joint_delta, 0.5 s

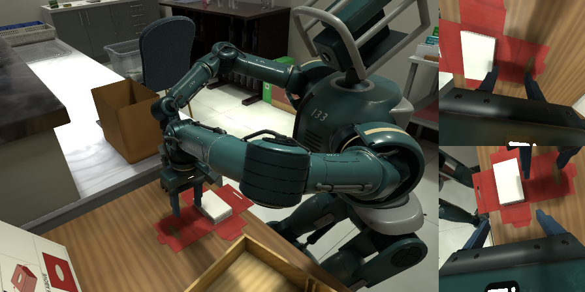R joints 109 17 -113 80 -39 69 -79, 448 20 54, -31 40 -86, 80 60 -1, 98. L joints 121 32 -119 104 109 -74 9, 455 140 55, 6 3 -100, 80 60 7, 53. Torso joints 250. Base. Camera 354 718 600, 1 -84 -54, -100 2 -6

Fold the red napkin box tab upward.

R488479498503493472518500 L451485481286455491324447 B500500500
